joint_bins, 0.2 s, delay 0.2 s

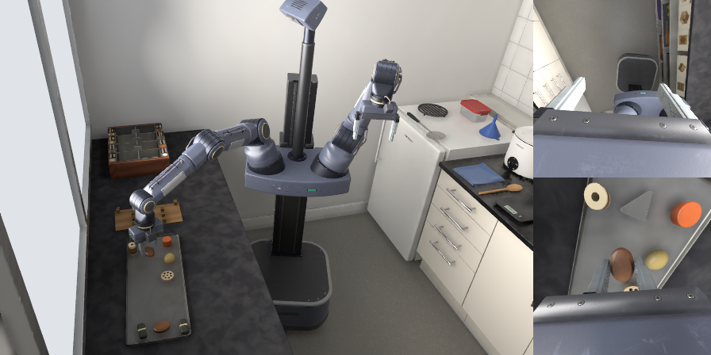R joints 22 66 -41 39 22 69 97, 565 -555 71, 0 -1 -100, -65 76 0, 36. L joints -19 15 3 60 -21 111 15, 428 209 517, 0 0 -100, 0 -100 0, 110. Torso joints 563. Base. Camera 1803 -157 1248, -83 1 -56, -2 100 5

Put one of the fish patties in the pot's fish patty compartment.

129 103 128 172 123 108 98 80 128 128 128 128 128 128 128 255 128 128 128 128
